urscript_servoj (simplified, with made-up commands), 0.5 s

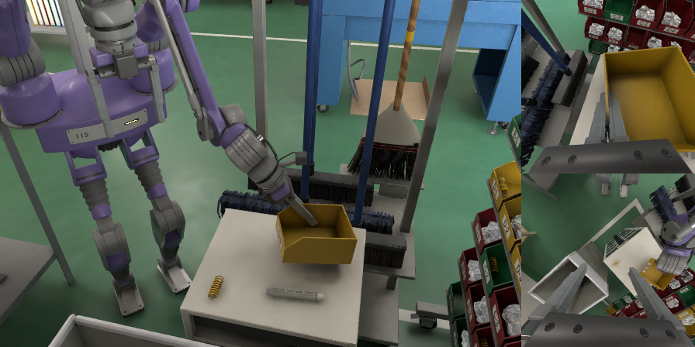R joints -16 24 81 -2 82 16, 524 -28 376, 0 0 -100, 0 100 0, 80. L joints 1 51 133 -34 63 -104, 617 302 54, 34 50 -80, 90 -43 11, 3. Torso joints 276. Camera 1203 -167 751, -69 40 -60, 51 86 -2
right: servoj([-0.2728, 0.4216, 1.4062, -0.0397, 1.4305, 0.2747])
right: rq_move(0)
left: servoj([0.0099, 0.8873, 2.3210, -0.5935, 1.0982, -1.8070])
left: rq_move(246)
set_torso([0.276])

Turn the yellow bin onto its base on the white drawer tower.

left: servoj([-0.0152, 0.9519, 2.3978, -0.7459, 1.0769, -1.8806])
left: rq_move(255)
